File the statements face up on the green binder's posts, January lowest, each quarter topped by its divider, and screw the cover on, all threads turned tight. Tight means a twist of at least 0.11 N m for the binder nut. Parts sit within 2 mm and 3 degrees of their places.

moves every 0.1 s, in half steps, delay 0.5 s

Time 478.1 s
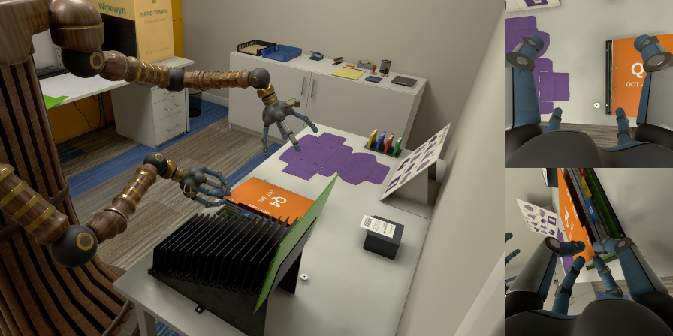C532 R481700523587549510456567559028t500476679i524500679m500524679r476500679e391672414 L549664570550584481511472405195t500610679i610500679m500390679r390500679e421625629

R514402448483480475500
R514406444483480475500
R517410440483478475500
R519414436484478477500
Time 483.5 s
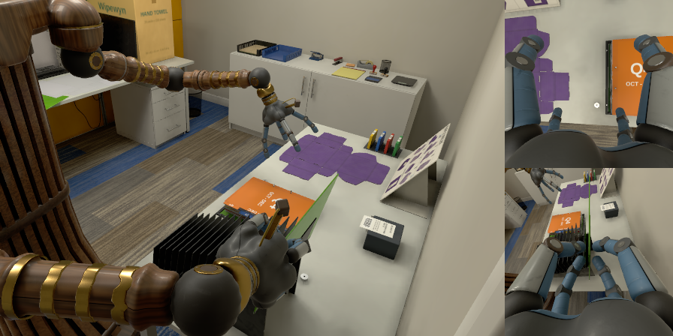C532 R521621378539546579532574441022t500479679i521500679m500521679r479500679e390589337 L549664570550584481511472405195t500610679i610500679m500390679r390500679e421625629

Rt500503500i494500500m499500500r506501500
Rt500504498i493500496m499493496r507501496
Rt500513491i480500486m499479486r520501486
Rt500521485i469499476m499467476r531501476
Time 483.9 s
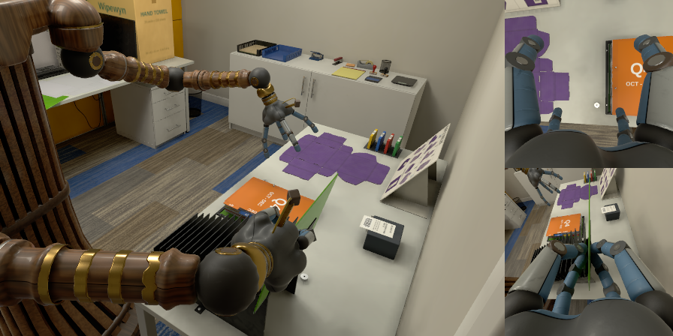C532 R526623385539546579532574441011t500484679i516500679m500515679r484500679e393590339 L549665571550584481511472405195t500610679i610500679m500390679r390500679e421625629

R497496499t500522484i467499474m499466473r533501474
R496486498t500521486i468499476m499467475r532501476
R500470496
R503442494e517468513
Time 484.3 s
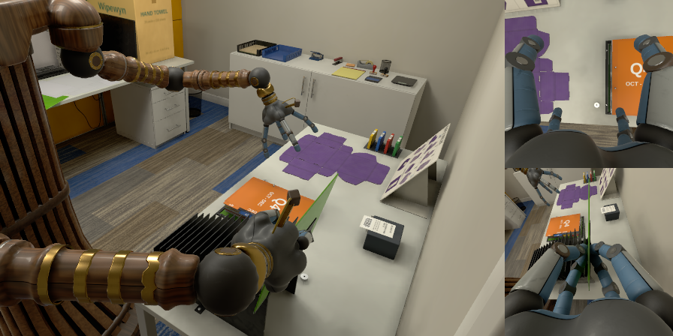C532 R526623384540546579532574441006t500487679i513500679m501513679r488499679e393590339 L549664570550584481511472405195t500610679i610500679m500390679r390500679e421625629

R508418493r531502476e526454517
R511400491e531446526
R513394490e532444532
R512386489e537444537
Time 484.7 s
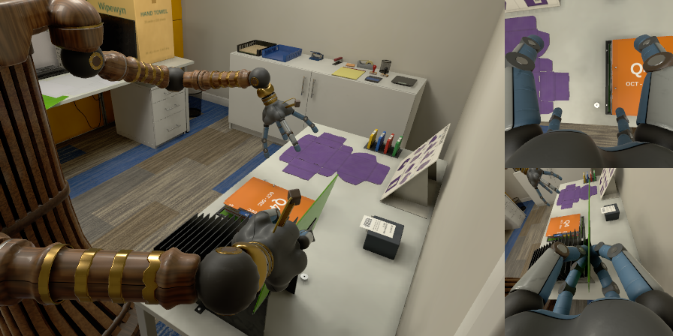C532 R526621384540546579532574441002t500489677i511501678m501511677r490499678e393588340 L549664570550584481511472405195t500610679i610500679m500390679r390500679e421625629

R512388489e542448545
R513390490
R511396499504502500500i468498476m498468476r530503477
R503422521509508500500
